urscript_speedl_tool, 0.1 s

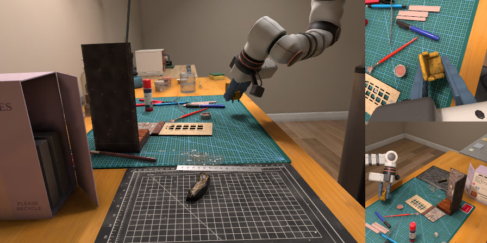R 130 165 738, -30 79 53, 87 0 50, 29. Camera 228, -1 31 95, 100 4 0

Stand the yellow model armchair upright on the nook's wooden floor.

speedl(in_tool([-0.008, -0.050, -0.011, 0.16, 0.03, -0.16]), a=5)
rq_move(183)
